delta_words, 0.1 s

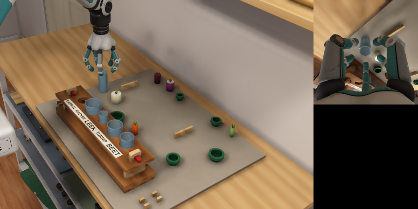R -182 756 1313, 0 100 0, 56 0 -83, 67, tips 0 -41 146, 39 -12 146, 24 34 146, -25 34 147, -40 -13 147. Base. Camera 1729, 2 58 82, 100 -4 0

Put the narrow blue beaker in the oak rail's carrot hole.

R down 1 near 1 close 9t500504500i496501500m498497501r503495500l505501500 B500500500
